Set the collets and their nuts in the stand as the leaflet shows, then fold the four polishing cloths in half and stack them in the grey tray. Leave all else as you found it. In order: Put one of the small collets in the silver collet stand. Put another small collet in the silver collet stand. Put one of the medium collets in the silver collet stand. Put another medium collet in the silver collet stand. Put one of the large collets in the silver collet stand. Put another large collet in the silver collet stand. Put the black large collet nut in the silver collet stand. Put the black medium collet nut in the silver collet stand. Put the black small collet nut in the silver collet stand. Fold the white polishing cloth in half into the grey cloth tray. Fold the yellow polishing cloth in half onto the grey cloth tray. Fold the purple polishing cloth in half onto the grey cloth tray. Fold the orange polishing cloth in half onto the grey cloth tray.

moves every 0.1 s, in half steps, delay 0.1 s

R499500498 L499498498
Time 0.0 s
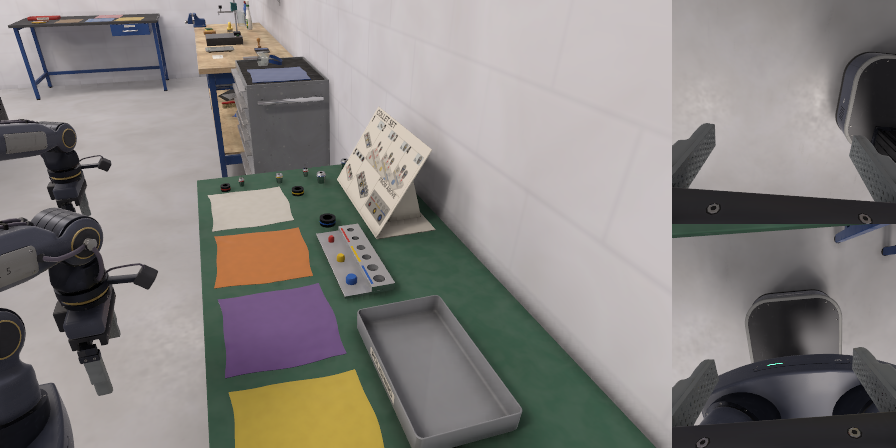C530 R410639381500600500529500404110e378565311 L341648501500600500529500404110e328568426

R499494498 L499494498
R500484496e500484500 L499484498e500484500
R500470496e499468498 L501468497e500468500
R499456498e500458500 L500454496e499456498
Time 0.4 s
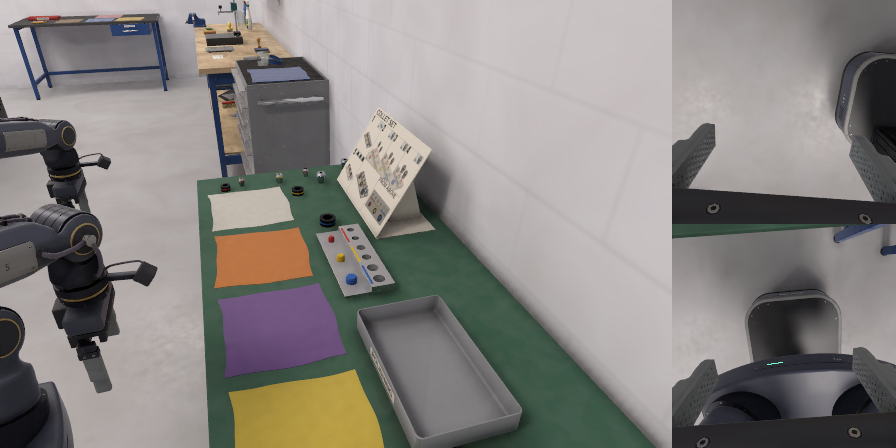C530 R410637381500600499529500404110e378564311 L341646501500600500529500404110e328567427

R499446498e501458497 L498446497e498458497
R499446498e501458497 L499446498e499458498
R500454496e499458498 L499452498e500458500
R500460496e500458500 L501458497e500458500
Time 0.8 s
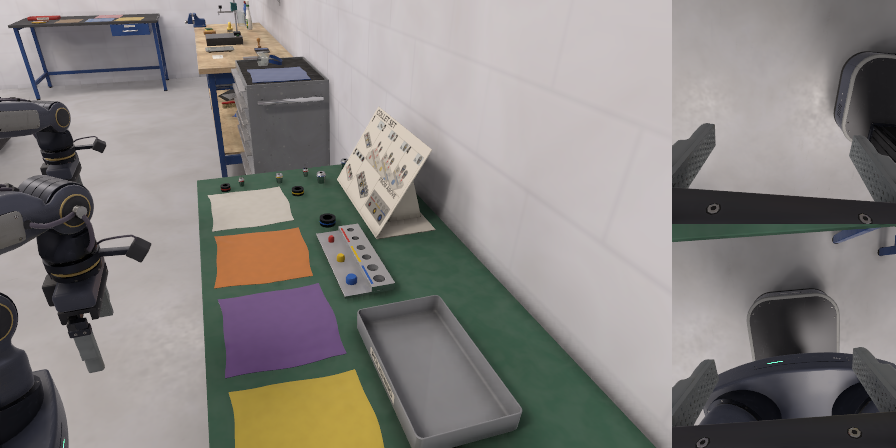C530 R410625381500600500529500404110e378553311 L341634501500600500529500404110e328556426

R499460498e500458500 L500460496e500458500
R499458498e500458500 L500458496e502458499
R501456497e500458500 L499456498e502458499
R500460496e500460500 L499458498e500460500
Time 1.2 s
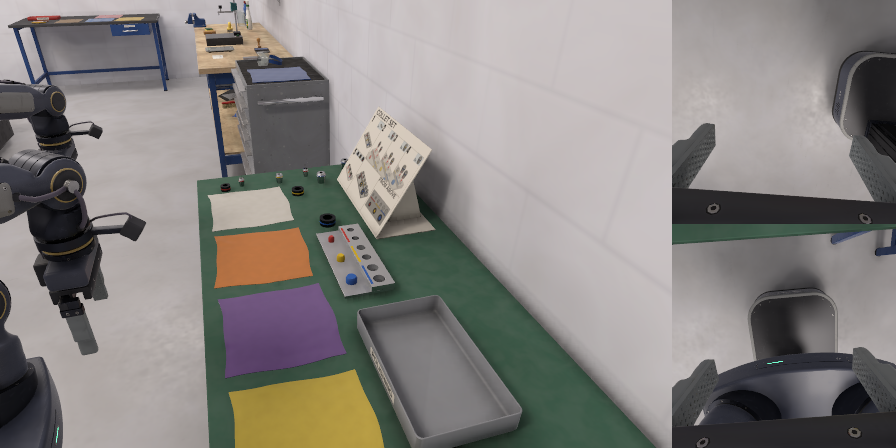C530 R410616381500600500529500404110e378544311 L341625501500600500529500404110e328547426

R501458497e500458500 L499458498e500458500
R499464498e501458502 L498464497e500458500
R499476498e499462503 L498474497e501464502
L501488497
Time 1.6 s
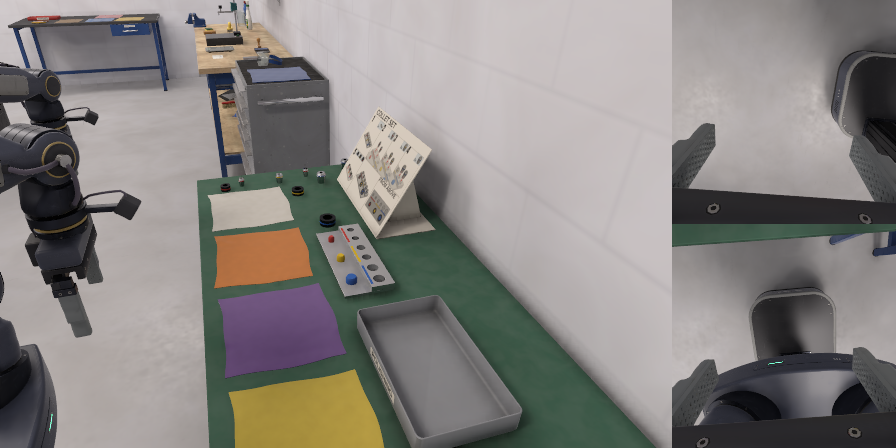C530 R410609381500600500529500404110e378536311 L341618501500600500529500404110e328538426

hold
hold
hold
hold
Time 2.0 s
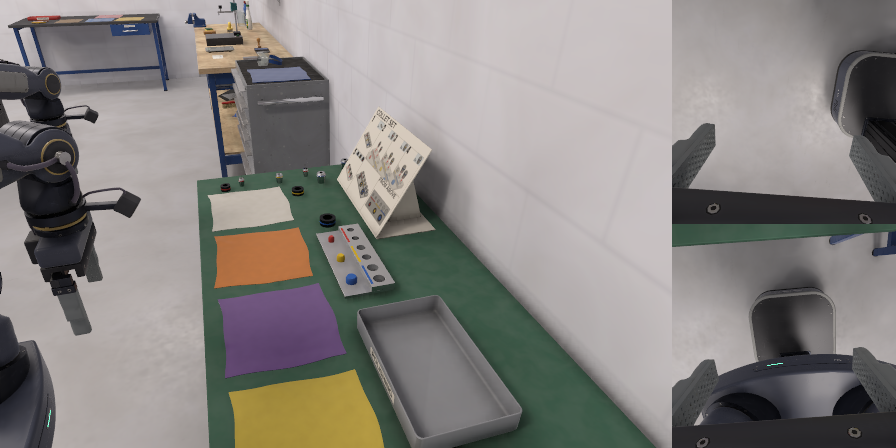C530 R410609381500600500529500404110e378535311 L341618501500600500529500404110e328538427

hold
B501504500
B503509500
B505515500
B506520500
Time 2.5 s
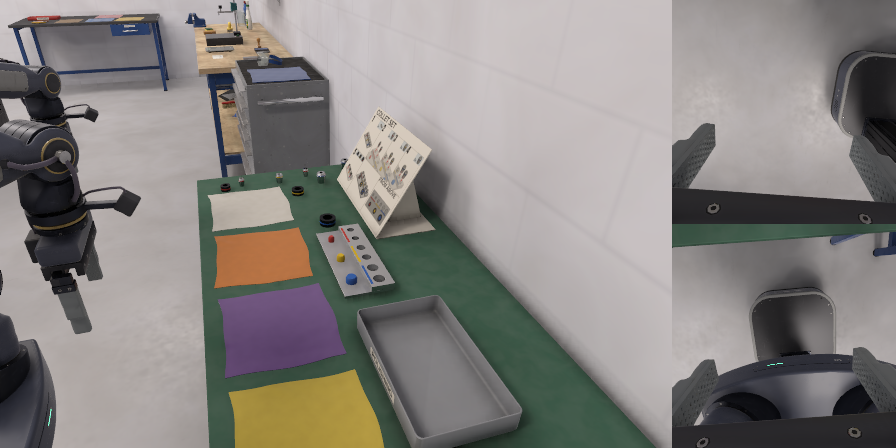C530 R410609383500600500529500404110e378535315 L341618503500600500529500404110e328538430

B507525500
B509531499
B511536499
B513542500
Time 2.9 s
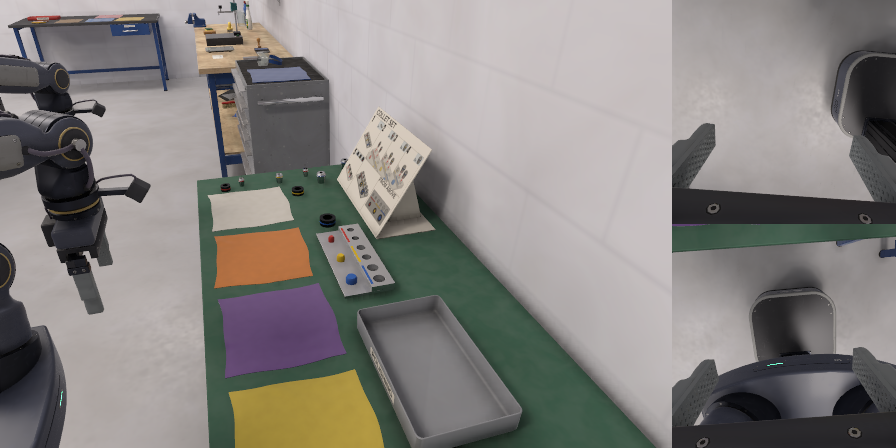C530 R410609393500600500529500404110e378535324 L341618513500600500529500404110e328538439

B514546500
B515550499
B517554499
R499498498 B518558500
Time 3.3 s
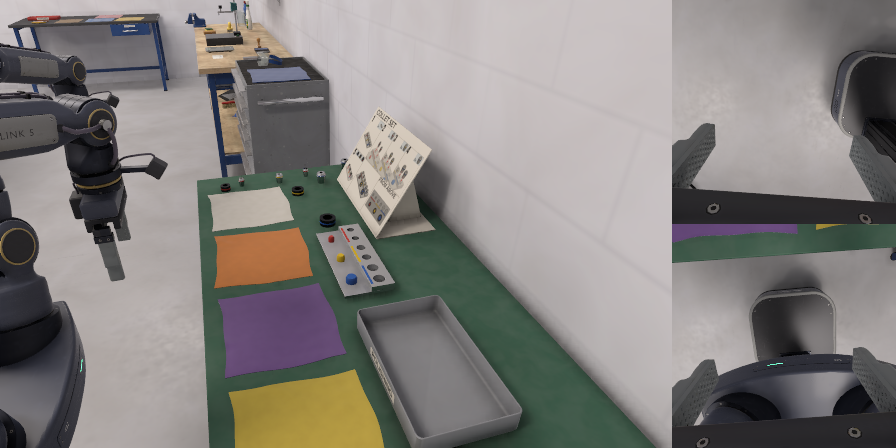C530 R410609413500600500529500404110e378535344 L341618533500600500529500404110e329538459

B519561500
B519564499
B520567499
B521570499
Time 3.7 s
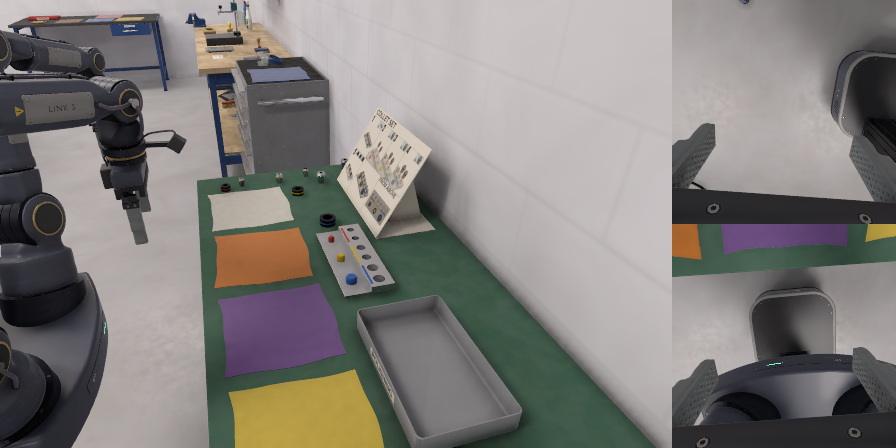C530 R410609443500600500529500404110e378535377 L342618563500600500529500404110e329538493

B522572499
B522571499
B523574499
B522572500
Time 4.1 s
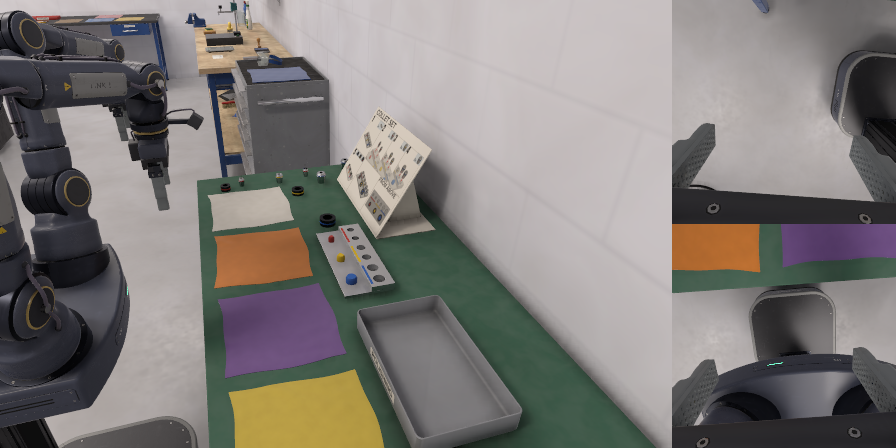C530 R411609475500600500528500404110e378535409 L342618595500600500528500404110e329538524

B522575500
B522572499
B522572499
B522571499
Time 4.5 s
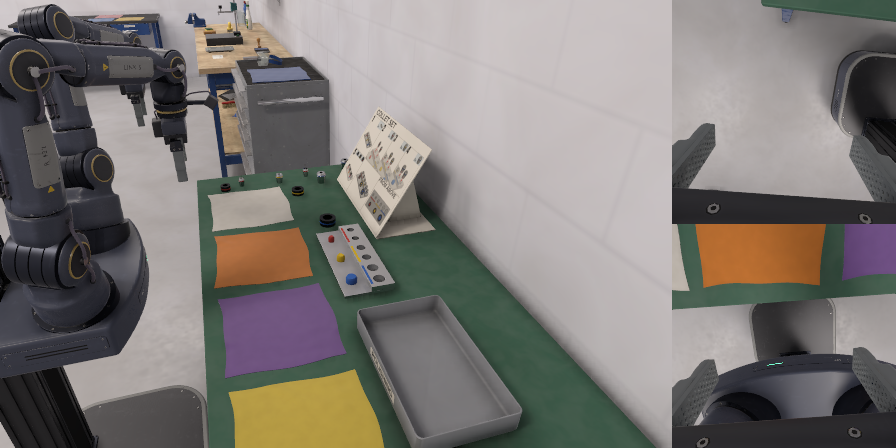C530 R411609507500600500528500404110e378535441 L343618627500600500528500404110e330538556

B521569499
B520565499
B519563500
B518560500
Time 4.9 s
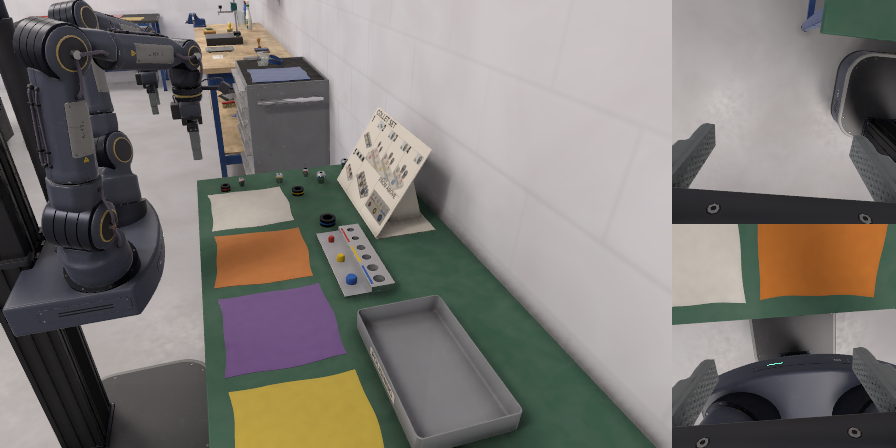C530 R411609533500600499528499404110e379535463 L343618653500600500528500404110e330538579

B517556499
B516553499
B515549500
B513544500
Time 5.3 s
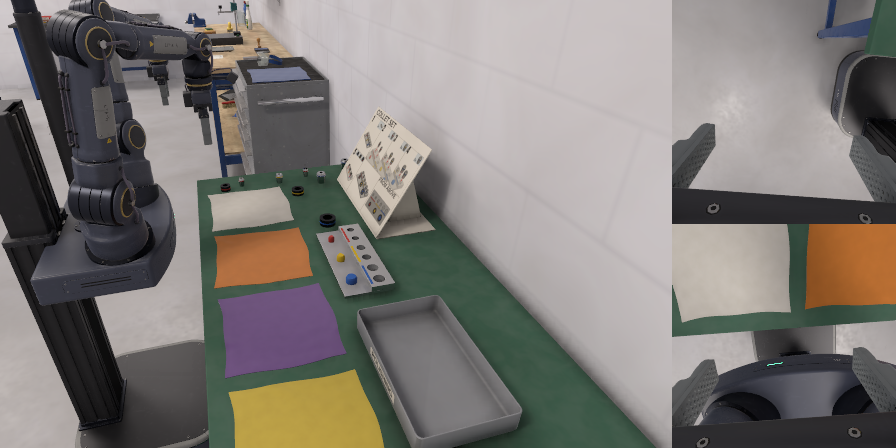C530 R411609558500600499528500404110e379535488 L344618678500600500528500404110e330538604

B512539499
B510534499
B509529500
B507523500
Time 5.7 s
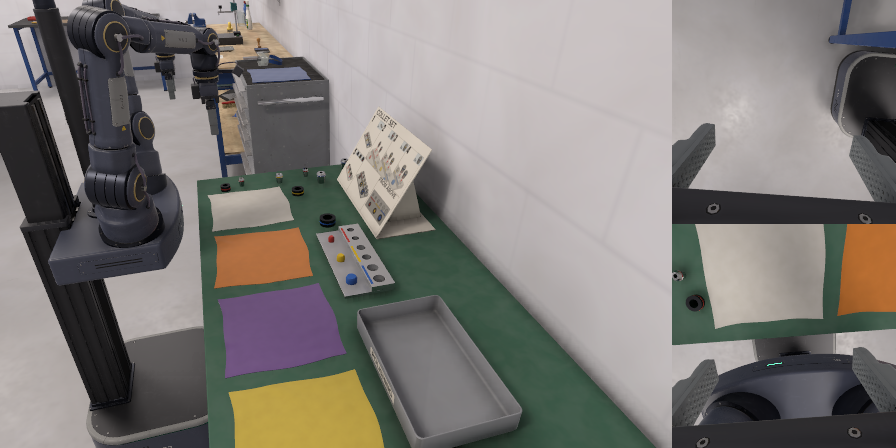C530 R412609576500600500528500404110e379535506 L344618696500600500528500404110e331538622

B506518500
B504513500
B502507500
hold
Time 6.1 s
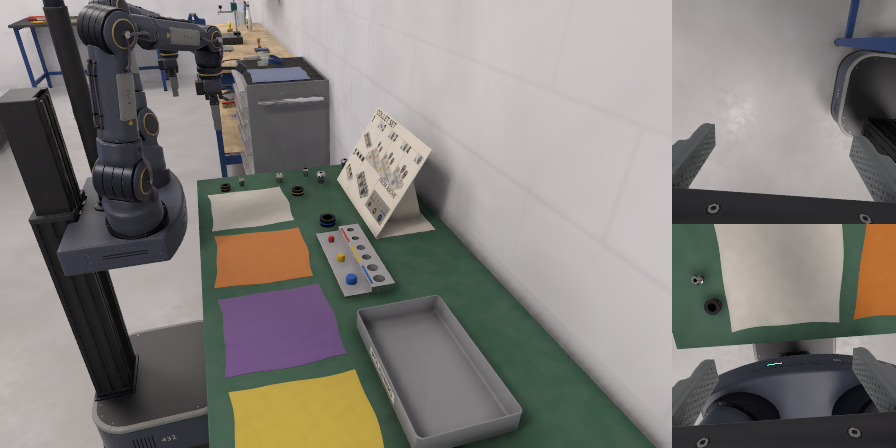C530 R412609584500600499528500404110e379535514 L345618705500600500528500404110e331538630

hold
hold
hold
hold
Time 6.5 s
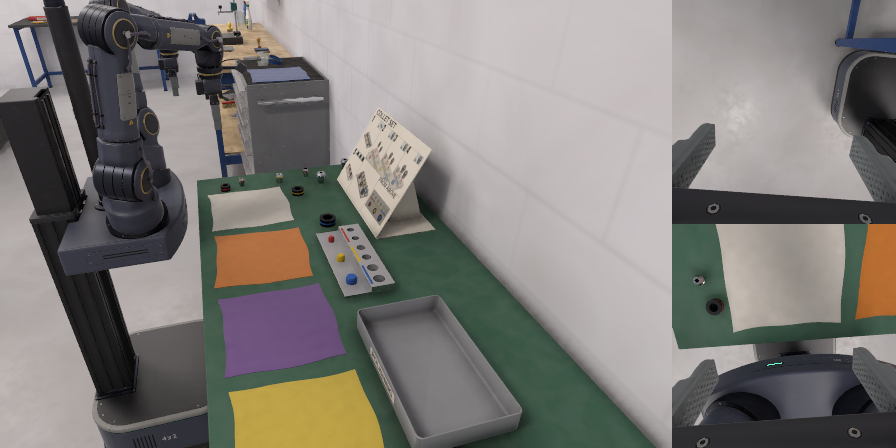C530 R412609584500600500528500404110e379535515 L344618705500600500528500404110e331538631

hold
hold
R500514507502494499460
R501532521504488495460
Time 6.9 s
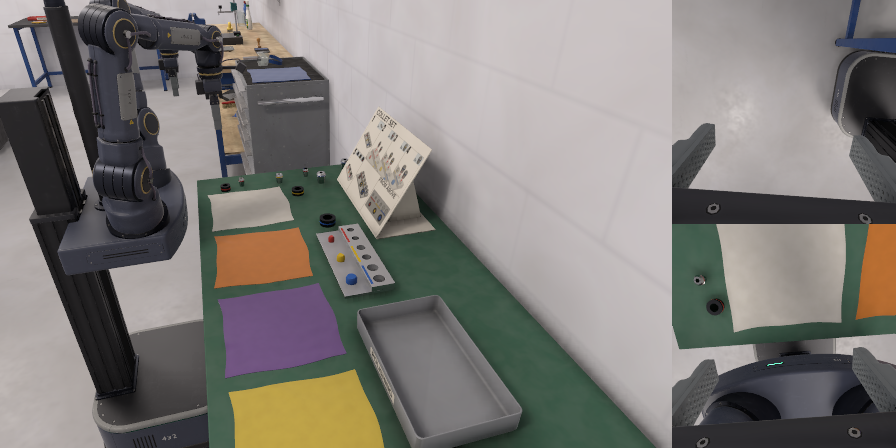C530 R412609585500600500528500404110e379535515 L344618705500600500528500404110e331538631

R502552537506480491460
R503564548508474490460
R503572553508472490460
R503574553510472489465
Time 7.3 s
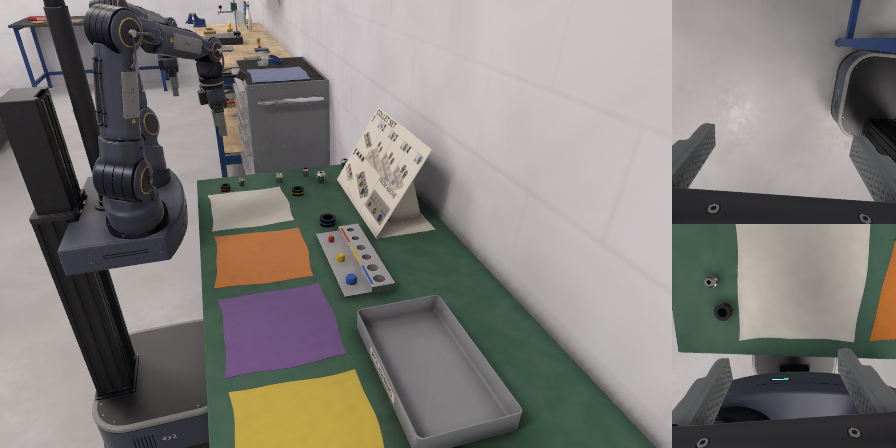C530 R412619592504600503540501408079e380536522 L344618705500600500528500404110e331538631

R503572553510472489500
R503572553511470491500
R503572553511470491500
R503572553510472489500
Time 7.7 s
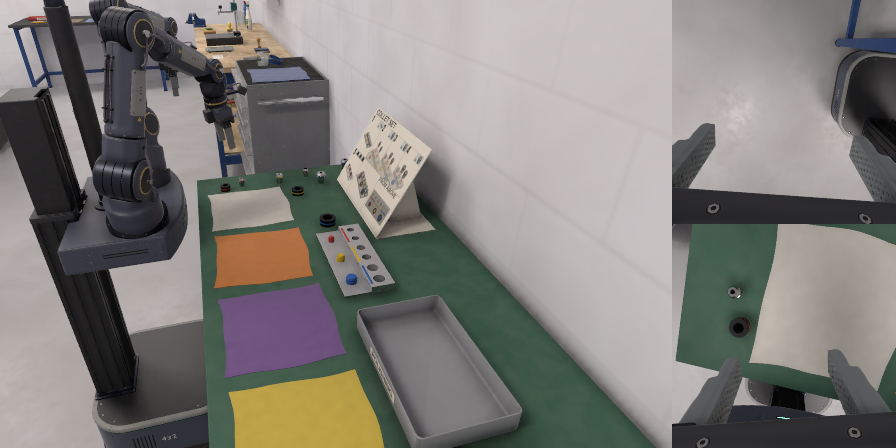C530 R413637605510599512561503421068e384539536 L344618705500600500528500404110e331538631

R503570553510472489500
R501570554510472489500
R501570554510472489500
R501568554510472489500
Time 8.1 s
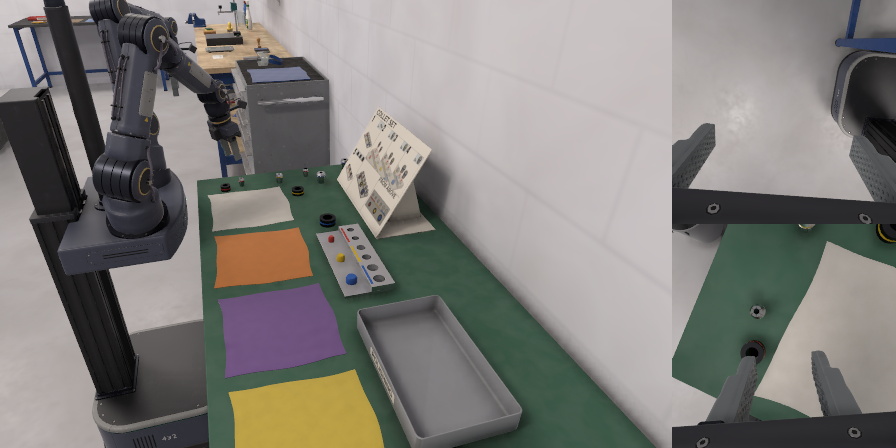C530 R414652617514597520576502435044e387545549 L344618705500600500528500404110e331538631

R503564548509474492500
R501556542509478492500
R501540531507484493500
R500526522504488495500
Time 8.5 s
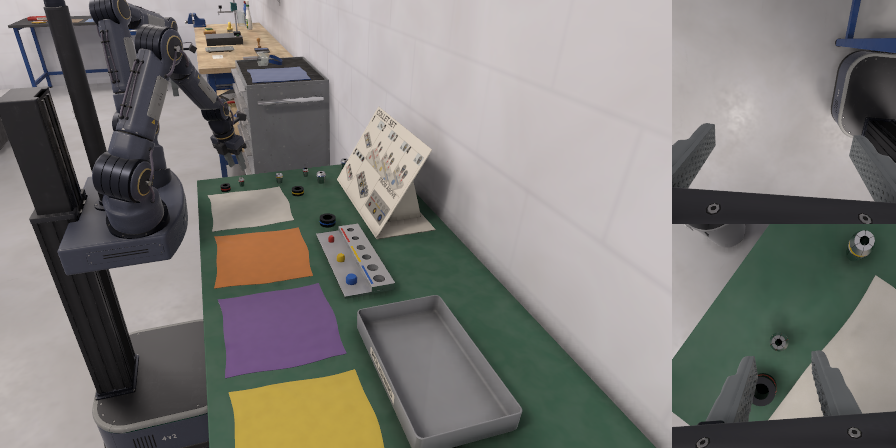C530 R414664626516595527585501447044e389551558 L345618705500600500528500404110e331538631

R499512510503494498500
R498504501
hold
hold
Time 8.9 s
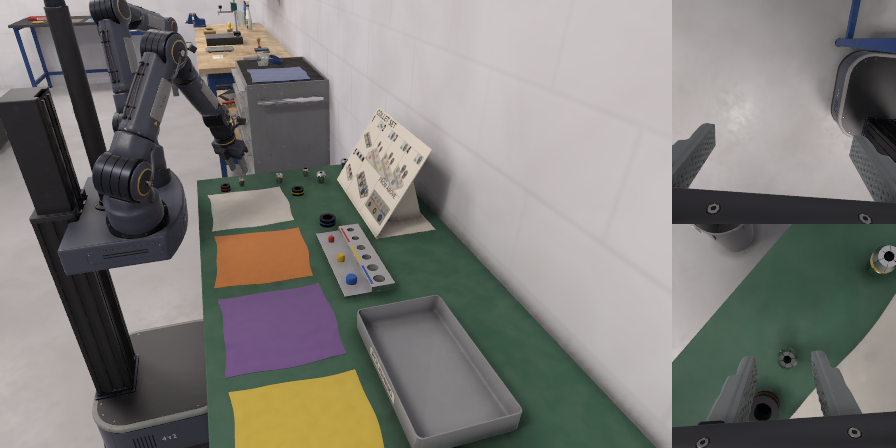C530 R414668629516594530588500452044e390554561 L344618705500600500528500404110e331538631

hold
hold
R498498497
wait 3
R501506497
R501514497
R502526499
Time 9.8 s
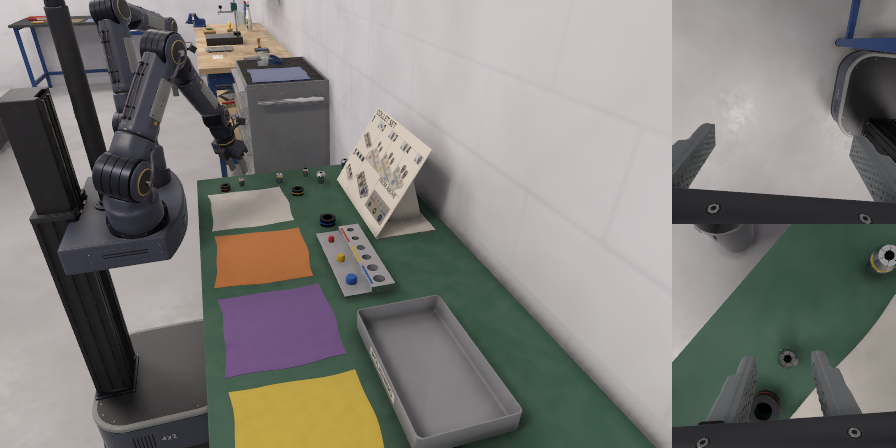C530 R414668629516594530588500452044e390554561 L344618705500600500528500404110e331538631

R502534499500498500500
R503534501
R502528499
R502520499
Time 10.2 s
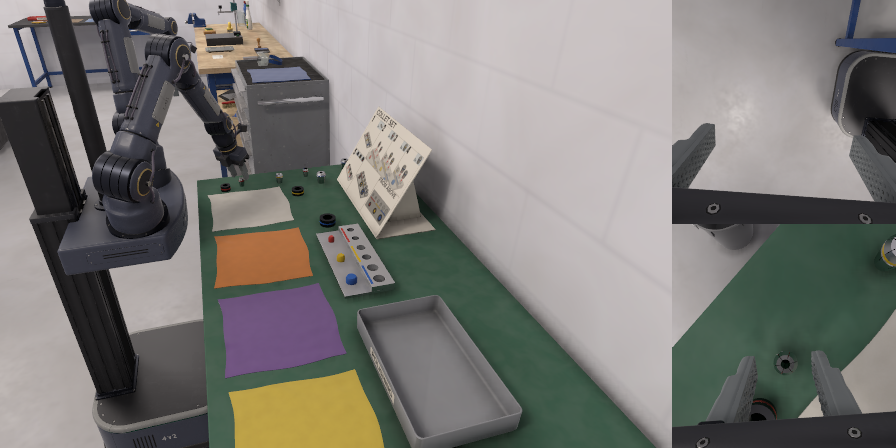C530 R415675629516594530588500453044e392558566 L345618705500600500528500404110e331538631

R501514497
R501506497
hold
R499500498499500498500
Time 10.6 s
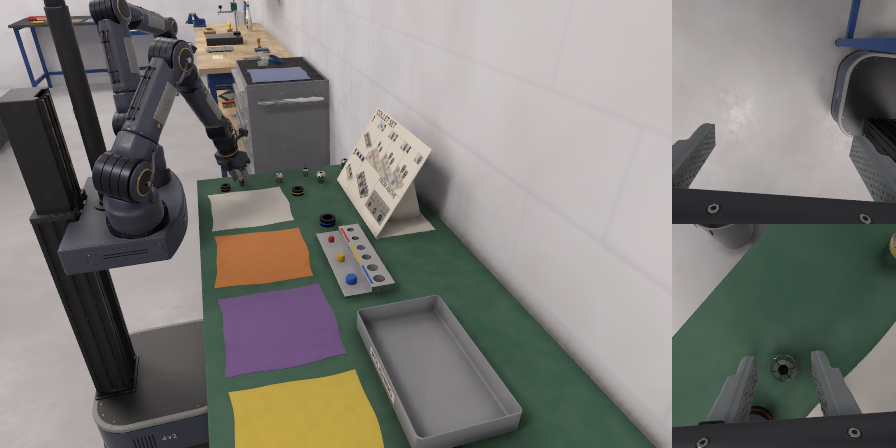C530 R415678629516594530588500453044e392559567 L345618705500600500528500404110e331538631

hold
hold
R499498498500500500460
R499498498500500500460
R499498498500500500460
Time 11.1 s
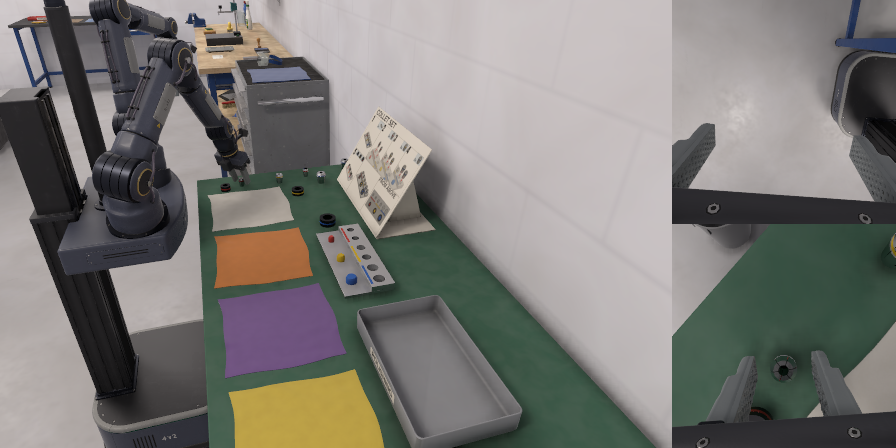C530 R415678629516594530588499453044e391560568 L344618705500600500528500404110e331538631

hold
R498498497500500500460
hold
hold
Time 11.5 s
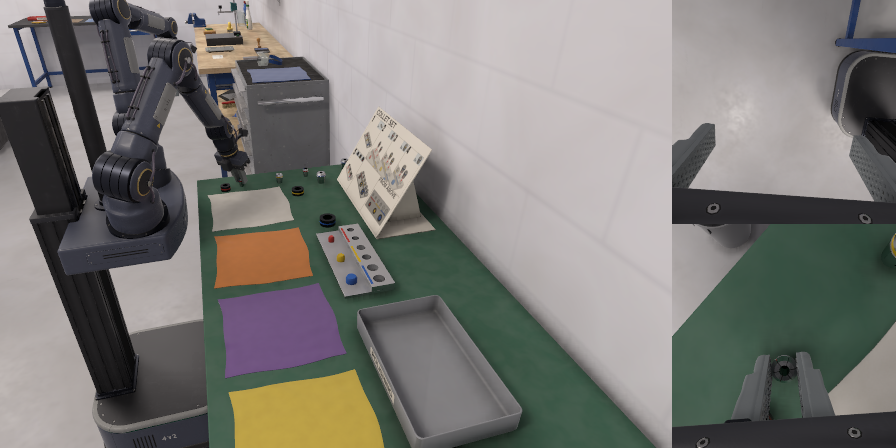C530 R415678629516594530588499453019e391560568 L344618705500600500528500404110e331538631

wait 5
R501478497
R501456497503500501500
R505434492503502501500
R511426484500506500500
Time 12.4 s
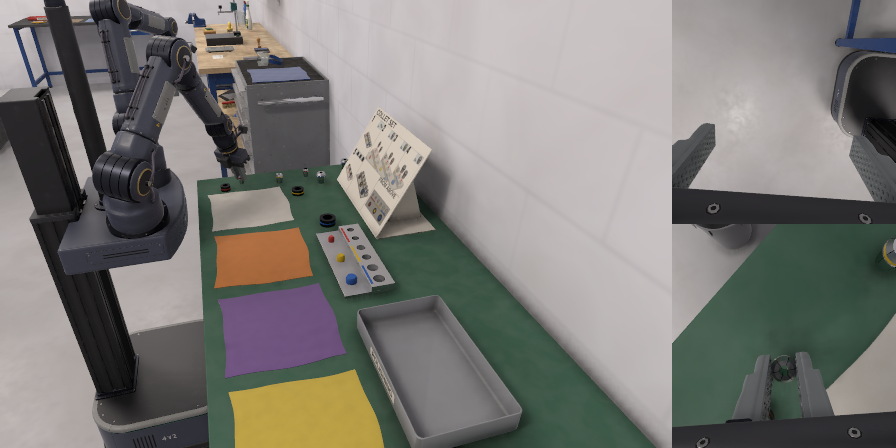C530 R415674629516594530588500453019e391557565 L345618705500600500528500404110e331538631

R529440467500510500500
R547464451500514500500
R563486438500518500500
R569494430500520500500
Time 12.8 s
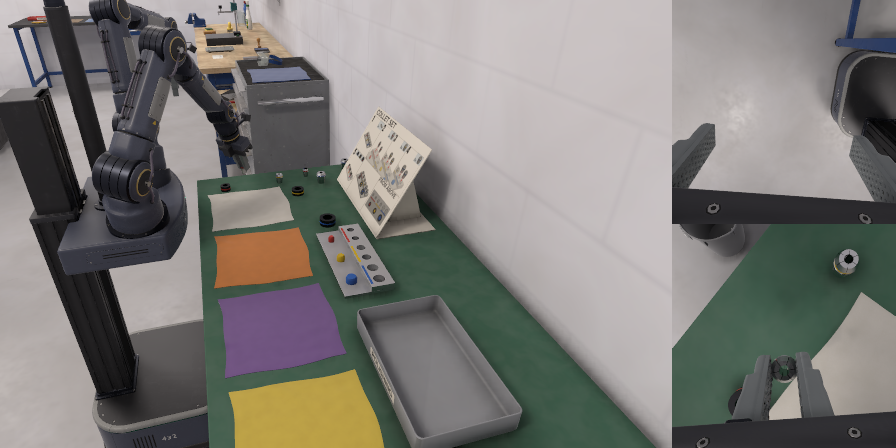C530 R423662621519594529584500446019e394549553 L344618705500600500528500404110e331538631

R569498430500520500500
R569500427500520500500
R569500427500520500500
R573500425500520500500
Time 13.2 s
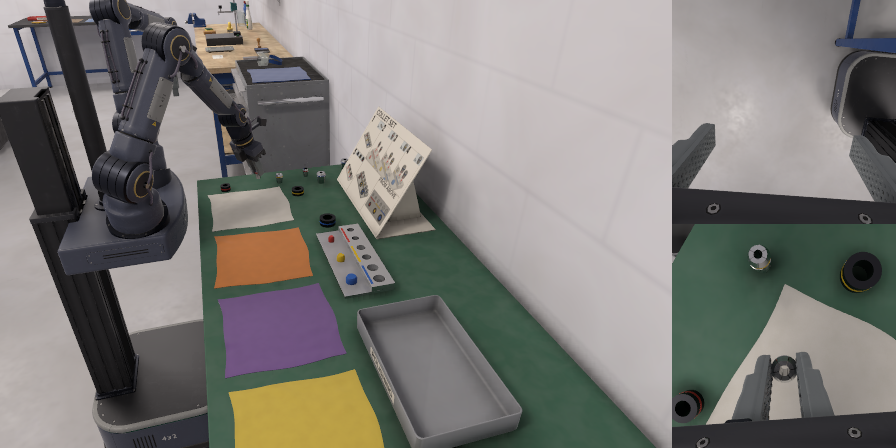C530 R436662609522594527576501435019e398548548 L345618705500600500528500404110e331538631

R571498426500520500500
R571498429499520498500
R571498429499520498500
R571498426500522500500
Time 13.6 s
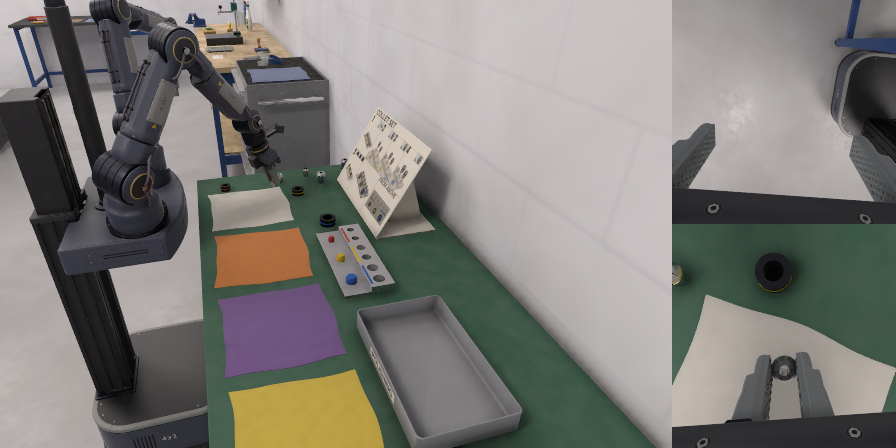C530 R453662592526594522565500424019e406548538 L345618705500600500528500404110e331538631

R571498426500522500500
R571500426500520500500
R571500426500520500500
R571498426500520500500
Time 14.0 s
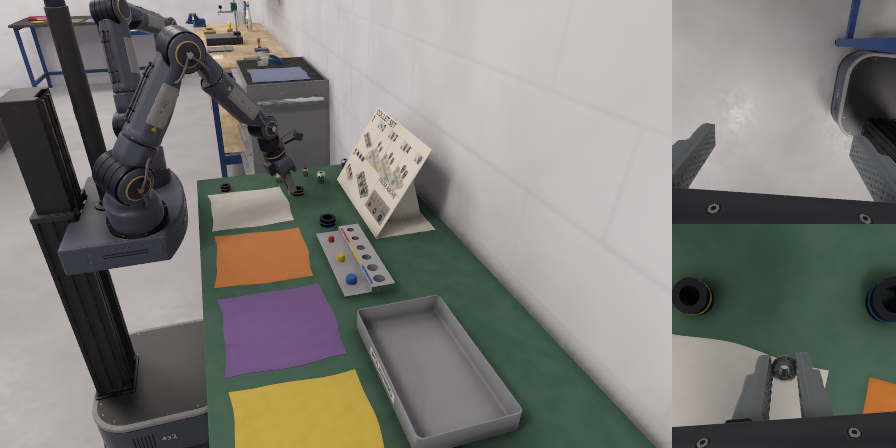C530 R466662579528594519554501416019e410549533 L345618705500600500528500404110e331538631

R571498426499520498500
R569498427499520498500
R569498427502522499500
R569498427502520499500
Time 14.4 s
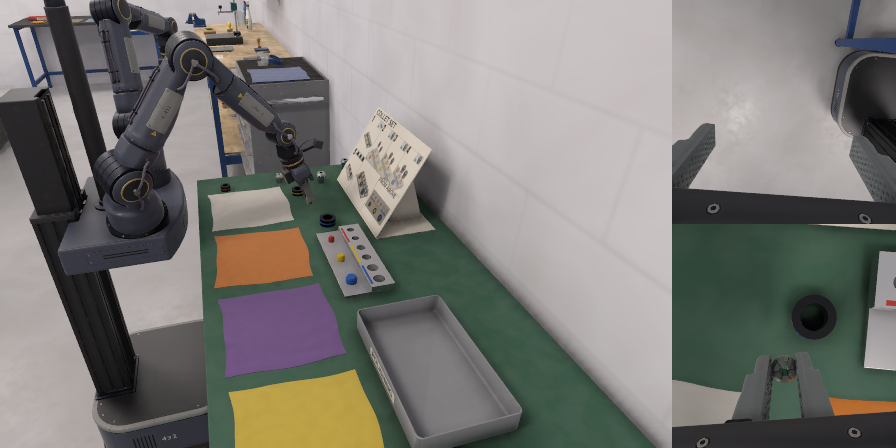C530 R482662564531594514541500409019e416551527 L345618705500600500528500404110e331538631

R571500426500520500500
R571500426500520500500
R569502427499518498500
R567504426499514498500
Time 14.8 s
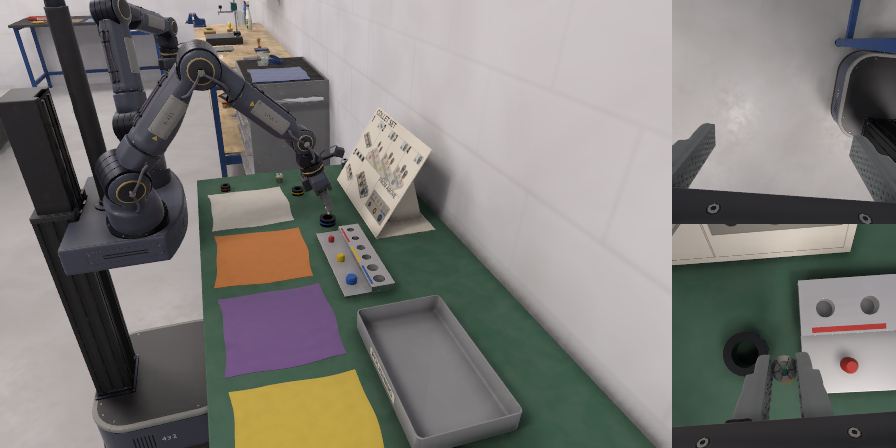C530 R497662549532594510527501404019e423555521 L345618705500600500528500404110e331538631

R560508435500510500500
R550512441
R540510455
R525506469
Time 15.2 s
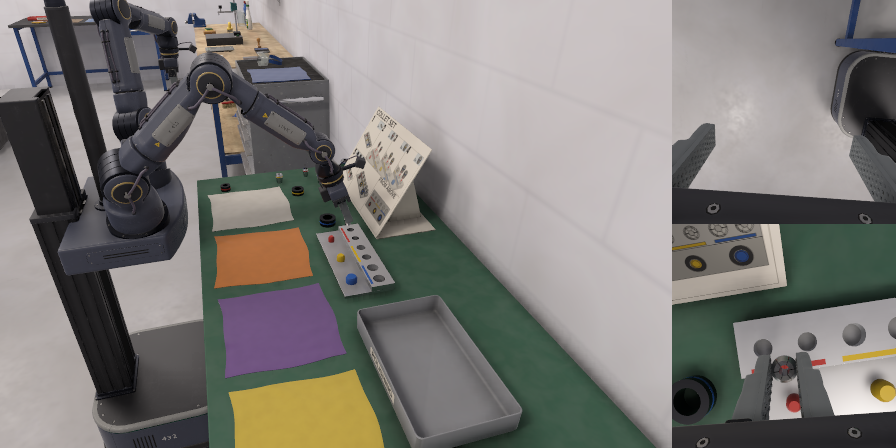C530 R511665534533594507520500402019e431563514 L345618705500600500528500404110e331538631

R512502485
hold
hold
hold
